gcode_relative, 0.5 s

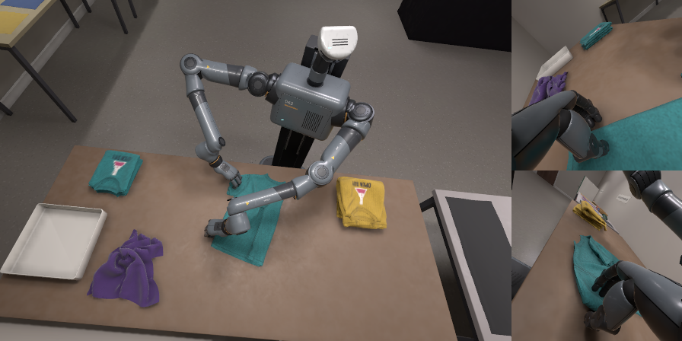R 389 -205 20, 2 13 -99, 13 98 13, 38, tips 17 19 123, 26 74 125, 6 74 125, -15 74 121. L 638 -151 18, -5 6 -100, -28 96 7, 34, tips 17 -21 124, 26 -72 125, 6 -72 124, -15 -72 121. Base. Camera 877 40 1085, -48 -13 -87, -39 92 7

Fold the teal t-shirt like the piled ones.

T1 G91 G1 X0.5 Y3.3 Z-0.2 A0.0 B0.0 C0.0 S2.6
T1 M100 (thumb) 2.6 28.2 -6.4
T1 M100 (index) -1.6 -17.1 -3.2
T1 M100 (middle) 0.0 -10.3 -2.3
T1 M100 (ring) 0.5 -8.7 0.0
T2 G91 G1 X-1.2 Y5.4 Z-0.1 A0.0 B0.0 C0.0 S0.0
T2 M100 (thumb) 2.4 -27.3 -7.0
T2 M100 (index) -1.3 15.3 -3.3
T2 M100 (middle) 0.0 9.8 -1.7
T2 M100 (ring) 0.6 8.5 0.0
